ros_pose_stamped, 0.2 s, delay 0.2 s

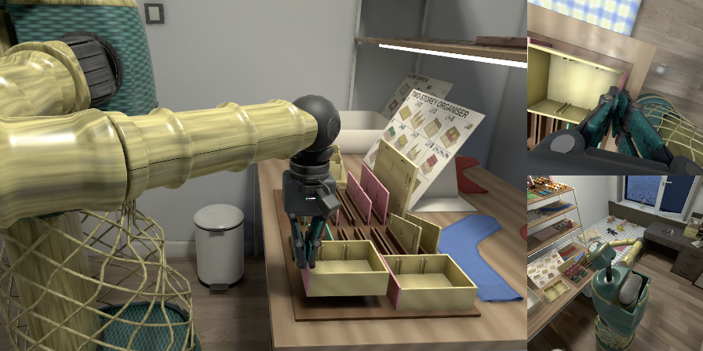R 474 -486 93, 0 0 -100, -99 13 -1, 4. Base. Camera 299 -1028 460, 17 91 -37, 98 -18 1
pose: {position: {x: 0.4736, y: -0.4855, z: 0.0926}, orientation: {x: -0.658, y: 0.753, z: -0.003, w: 0.000}}
gripper: {position: 0.0036}
base: {forward: 0.0000, left: 0.0000, turn_left: 0.000}

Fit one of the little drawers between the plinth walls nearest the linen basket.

pose: {position: {x: 0.4944, y: -0.4051, z: 0.1339}, orientation: {x: -0.648, y: 0.761, z: -0.003, w: 0.000}}
gripper: {position: 0.0000}
